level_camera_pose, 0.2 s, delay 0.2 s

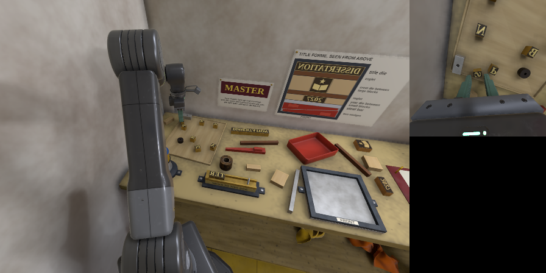R -117 554 730, 0 100 0, 12 0 -99, 29. Camera 605, 0 68 73, 100 0 0
R471638432500600500512500401029

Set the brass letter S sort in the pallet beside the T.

R471639432500600500513500401029
